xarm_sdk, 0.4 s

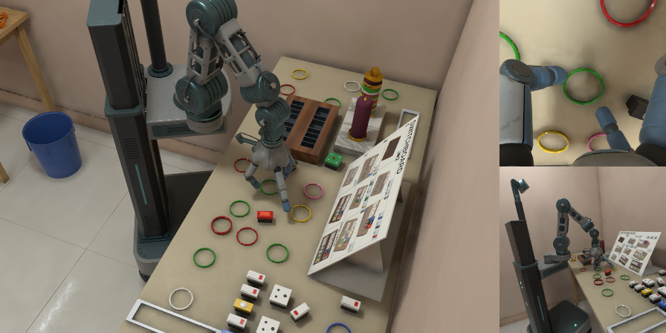R 254 -346 35, 0 0 -100, 97 24 0, 60, tips 0 -40 157, 123 0 139, 0 39 157, -123 0 139. Base. Camera 83 -1279 1134, 8 67 -74, 99 -12 0
arm.set_servo_cartesian([254.3, -346.4, 35.3, -180.0, -0.1, 103.8])
arm.set_gripper_position(318)
arm.move_thumb(0.0, -40.1, 157.2)
arm.move_index(123.2, 0.0, 138.9)
arm.move_middle(0.0, 38.8, 157.1)
arm.move_ring(-122.7, 0.0, 139.3)
base.move(0.0, 0.0, 0.0)

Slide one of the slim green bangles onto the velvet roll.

arm.set_servo_cartesian([254.2, -345.7, 12.8, -180.0, 0.0, 104.3])
arm.set_gripper_position(239)
arm.move_thumb(0.0, -36.1, 157.2)
arm.move_index(123.7, 0.0, 137.4)
arm.move_middle(0.0, 35.9, 157.2)
arm.move_ring(-123.7, 0.0, 138.6)
